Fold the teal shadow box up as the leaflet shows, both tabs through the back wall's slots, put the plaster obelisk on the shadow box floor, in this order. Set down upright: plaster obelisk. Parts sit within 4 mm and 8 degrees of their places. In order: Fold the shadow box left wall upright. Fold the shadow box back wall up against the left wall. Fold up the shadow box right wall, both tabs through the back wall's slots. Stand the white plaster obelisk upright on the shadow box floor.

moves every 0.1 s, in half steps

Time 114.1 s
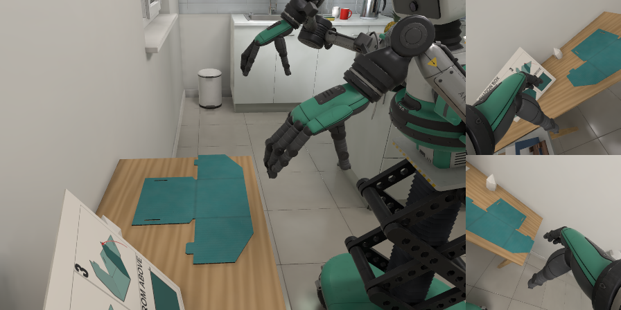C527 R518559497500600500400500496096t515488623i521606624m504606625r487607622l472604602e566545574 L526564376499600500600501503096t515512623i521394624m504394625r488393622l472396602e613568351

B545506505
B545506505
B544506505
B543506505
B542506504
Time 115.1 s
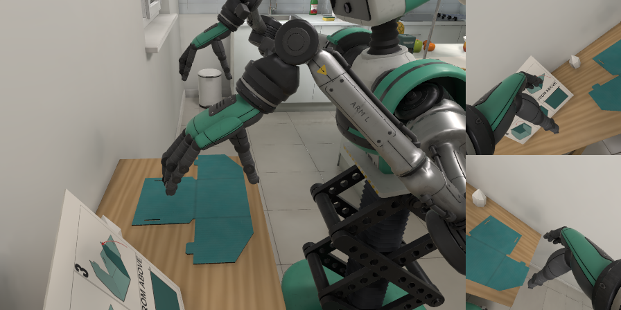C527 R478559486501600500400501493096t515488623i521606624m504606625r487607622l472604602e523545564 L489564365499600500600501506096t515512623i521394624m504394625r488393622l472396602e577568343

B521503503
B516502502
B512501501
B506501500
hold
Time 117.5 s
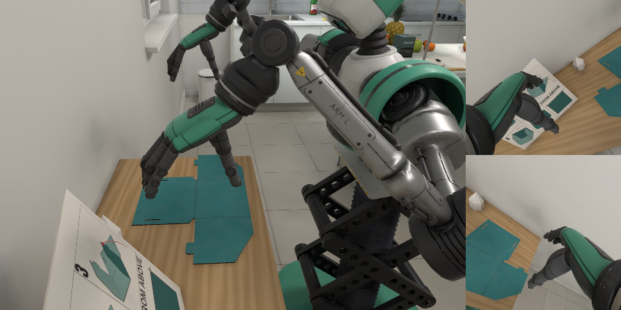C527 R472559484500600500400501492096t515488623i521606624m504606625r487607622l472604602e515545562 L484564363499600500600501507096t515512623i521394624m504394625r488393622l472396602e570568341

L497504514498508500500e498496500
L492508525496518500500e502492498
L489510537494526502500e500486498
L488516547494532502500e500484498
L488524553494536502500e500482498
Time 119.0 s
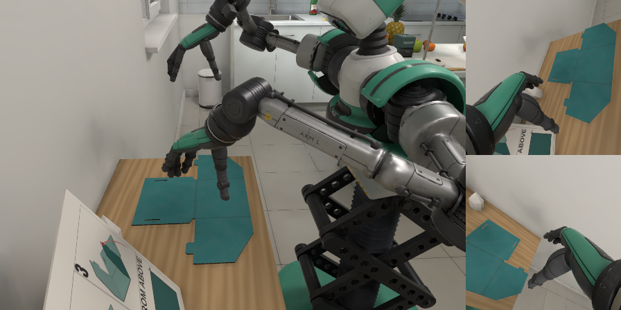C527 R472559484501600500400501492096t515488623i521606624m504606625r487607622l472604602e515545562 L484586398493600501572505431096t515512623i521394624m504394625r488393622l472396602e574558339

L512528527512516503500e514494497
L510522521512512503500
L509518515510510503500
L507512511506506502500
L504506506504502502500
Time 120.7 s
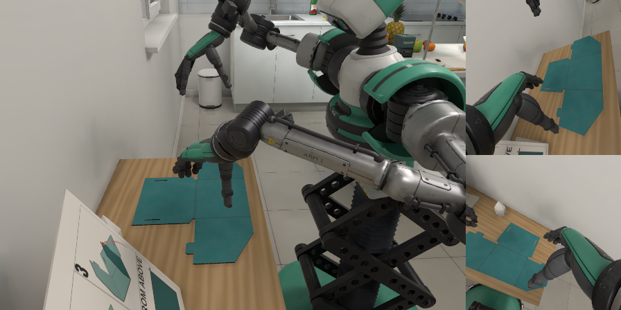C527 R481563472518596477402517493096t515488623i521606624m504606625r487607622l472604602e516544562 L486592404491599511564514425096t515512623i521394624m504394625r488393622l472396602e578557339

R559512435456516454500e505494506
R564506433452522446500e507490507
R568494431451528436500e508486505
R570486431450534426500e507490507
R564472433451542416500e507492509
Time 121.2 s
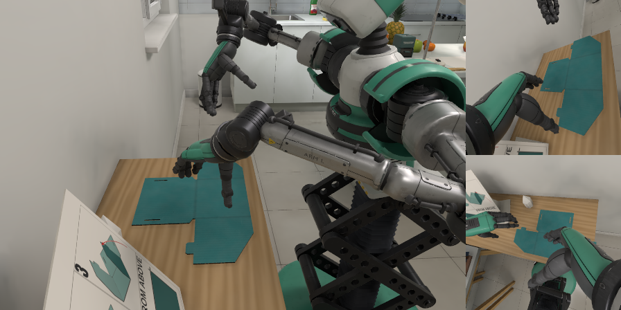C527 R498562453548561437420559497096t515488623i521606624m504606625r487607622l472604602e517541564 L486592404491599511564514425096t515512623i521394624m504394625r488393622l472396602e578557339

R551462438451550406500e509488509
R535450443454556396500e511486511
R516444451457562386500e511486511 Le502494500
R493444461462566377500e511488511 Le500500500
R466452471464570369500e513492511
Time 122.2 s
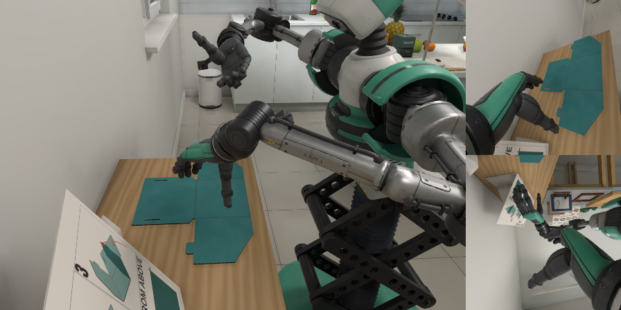C527 R483535439452460422549562439096t515488623i521606624m504606625r487607622l472604602e523540570 L486592404491599511564514425096t515512623i521394624m504394625r488393622l472396602e578558339

R420502520458554396500
R427532514461550385500e483516487
R441556515465548383500e481516482
R458576519471546385500e481520482
R478584520477544390500e485512485
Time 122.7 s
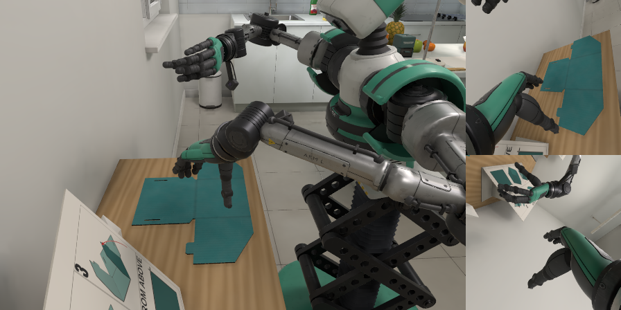C527 R465546445409514460539489408096t515488623i521606624m504606625r487607622l472604602e520543568 L486592404491599511564514425096t515512623i521394624m504394625r488393622l472396602e578557339

R497594518482542394500e485514487
R513594517488542401500
R529592516493540407500
R541582517499538416500
R551574518502534424500
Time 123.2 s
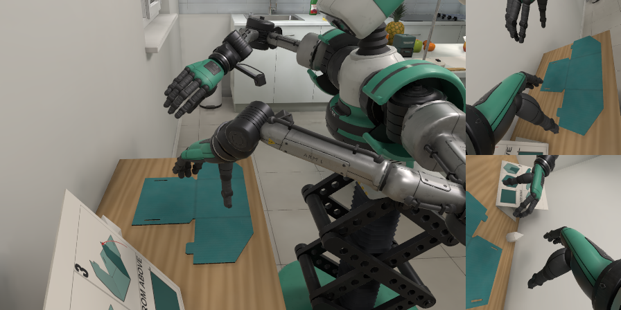C527 R470571450441579484484469406096t515488623i521606624m504606625r487607622l472604602e517546564 L486592404491599511564514425096t515512623i521394624m504394625r488393622l472396602e578558339

R555562518503530432500
R557554517505526438500e493512493
R553544514508522446500e491512489
R549534512510518455500
R541524511509514465500
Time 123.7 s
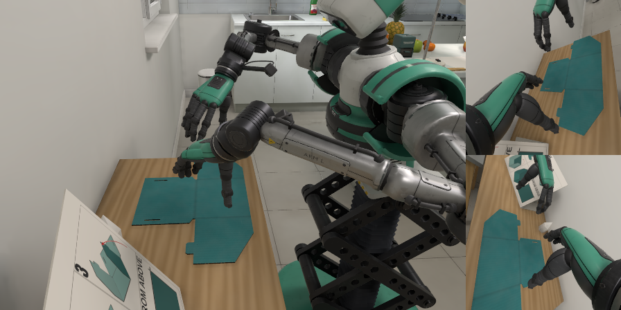C527 R485585454485599496453490412096t515488623i521606624m504606625r487607622l472604602e515548561 L486592404491599511564514425096t515512623i521394624m504394625r488393622l472396602e578557339

R533518511506510472500
R523510508505508482500
R512504503503504490500
R506502500
hold
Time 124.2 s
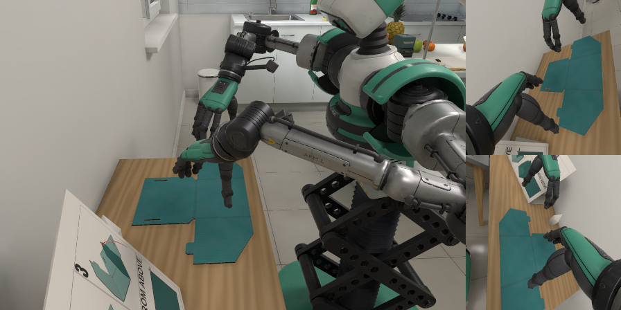C527 R490588456500600500448500415096t515488623i521606624m504606625r487607622l472604602e514548561 L486592404491599511564514425096t515512623i521394624m504394625r488393622l472396602e578557339

R500498500500500500500
hold
hold
R500500500 Lm500502500
Li498500500m500519499r500511501l500502501
Li496500500m500544485r500542494l502524507
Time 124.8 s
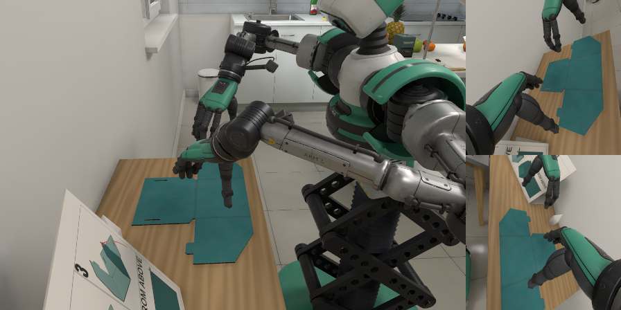C527 R490588456500600500447500415096t515488623i521606624m504606625r487607622l472604602e514548561 L486592404491599511564514425096t515512623i520394624m504405625r488399622l472397603e578557339

Li495500500m501556462r502564467l506554496
Lm502543456r503553448l507562468
Li498500500m502519468r502525453l504539454
Ll502513465
Lm501501494l501500485
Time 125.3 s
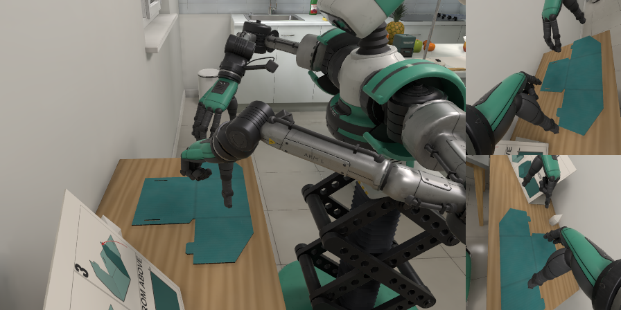C527 R490588456500600500447500415096t515488623i521606624m504606625r487607622l472604602e514548561 L486592404491599511564514425072t515512623i516395624m506456579r490460568l478461565e578557339

Lm500500495r500499497l501500497
Rm500498500 Lr500500498l501500498
Ri498500500m500481499r500489501l500498501 Ll500500498
Ri496500500m500456485r500458494l502476507
Ri495500500m502444462r502436467l506446496 Ll500500498
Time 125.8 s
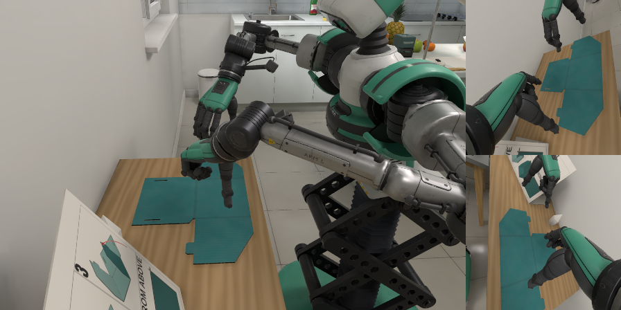C527 R490588456500600500447500415087t515488623i518606624m504574618r487579621l473591608e514548561 L486592404491599511564514425072t515512623i516394624m506456574r490460566l479461561e578557339

Ri496500500m502457456r503448447l507438468
Rm502481468r502475453l504461454
Rl502487465 Ll500500499
Rm500499493r500500493l501500485
Rm500500495l501500497
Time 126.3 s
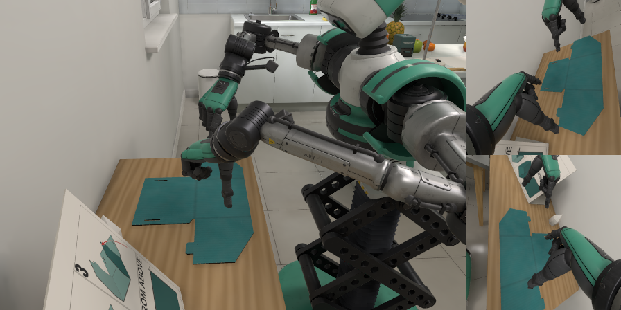C527 R490588456500600500447500415072t515488623i515605624m506544577r490540568l479539563e514548561 L486592404491599511564514425072t515512623i516394624m506456574r490460566l478461560e578557339

R502512500r500500498l501500498 L500506500t500494501i500505501
R502530500l500500498 L500516500t500489501i500511501
R502556500 L502530500t500488501i500511501
R500578502l500500498 L502542500t500489500i499513496
R502596500 L500554500t500490494i499514488
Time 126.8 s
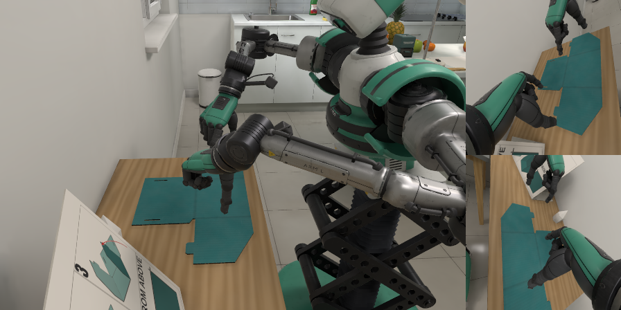C527 R490601456500600501447501415072t515488623i515605624m506544574r490540566l479539561e514553561 L486599404491599511564514425049t515498624i515411623m506456574r490460566l478461560e578558339

R502604500e498542498 L500564500498500500500t500488487i501514483
R502598500l500500499e498538496 L500570500t500489483i501509486
R502584502e500534498 L502572500t500495490i501503493
R502566500 L502570498t500495493i500501498
R502548500 L500568498t500497499i500502500m500500499
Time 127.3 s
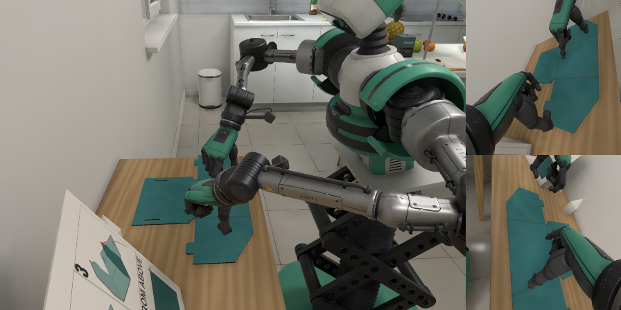C527 R490622456500600500447501415072t515488623i515605624m506544574r490540566l478539560e514562561 L486616404491599510564514425030t516484608i516423607m506456574r490460566l478461560e578560339

R500536500 L500564500t501492498i501506498m500500497r500499498l501499498
R500530500 L502556500t500499499i500502500m500501500r500499500l501500500
R502530500 L502544500i500498501m500500501
R502528500 L500532500r500500501
R502522500 L500520500
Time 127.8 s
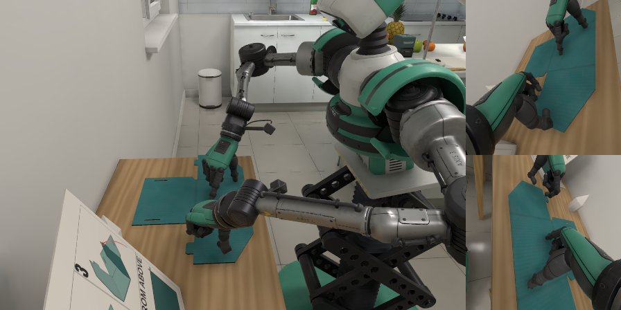C527 R490629456500600500447500415073t515487623i515606624m506544574r490540566l478539560e514567560 L486628404491599511564514425028t516482607i516424608m506456574r490460566l479461560e576563339

hold
R500514502
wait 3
Ri502500500
Rt501501500
L496498500
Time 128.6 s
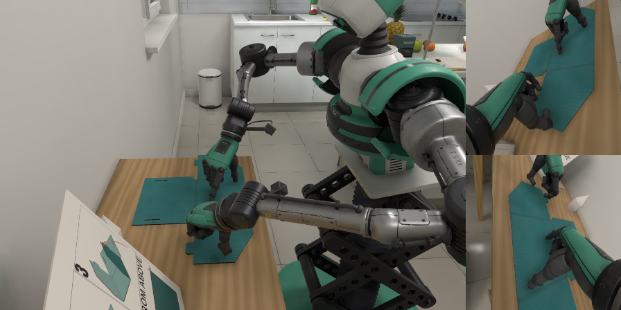C527 R491629456499600499447499415073t515487623i515606623m506544574r490540566l478539560e514567560 L487628404491599511564514425028t516483607i516423608m506456574r490460566l479461560e576563339

Rt501502501
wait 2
Rt501503501i502499500
Ri502498501
Ri502497501
Ri501495502
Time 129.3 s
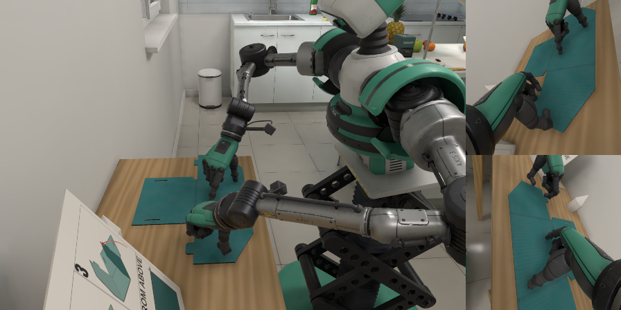C527 R490629456499600499447499415073t515487623i515606623m506544574r490540566l478539560e514567560 L486628404491599511564514425028t516483607i516423608m506456574r490460566l479461560e575563339

R499510510502500498500i501493502
R500508522t501503501i501492503
R499508538i501490503
R498510550i500489503 L500500500
R496510550t499501500
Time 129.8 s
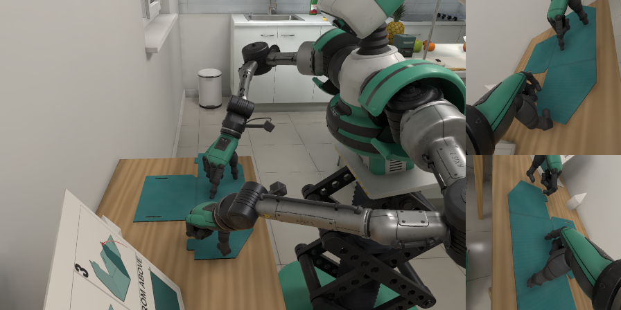C527 R490629461499600499447499415070t517489623i517604624m506544574r490540566l478539560e517566565 L486628403491599511564514425028t516483607i516423608m506456574r490460566l479461560e575563339

R497512540t498501500i499489503
R498512524502500498500i499489503
Ri499488503
R499510508t497501500
hold
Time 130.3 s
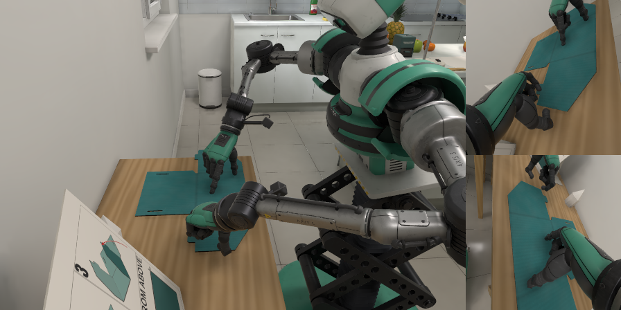C527 R490629466499600498447498415071t516488623i516603625m506544574r490540566l478539560e520566569 L486628403491599511564514425028t516483607i516423608m506456574r490460566l479461560e575563339

Rt497502499
hold
Rt498504500i499490502
R500512506t499505502
hold
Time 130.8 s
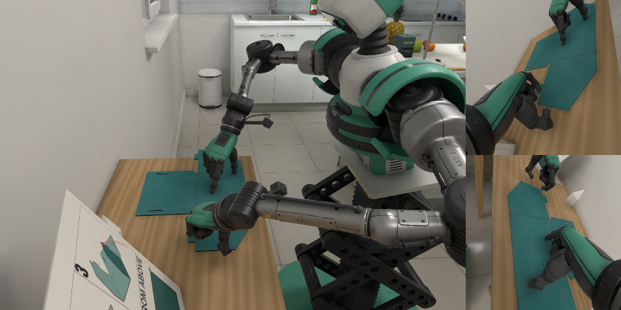C527 R490629466499600498448498415070t514488622i516603625m506544574r490540566l478539560e520566569 L486628403491599511564514425028t516483607i516423608m506456574r490460566l479461560e575563339

hold
Rt500504501
Rt500503500i499489502
R500510506
L504500500
Rt501503500 L508502499
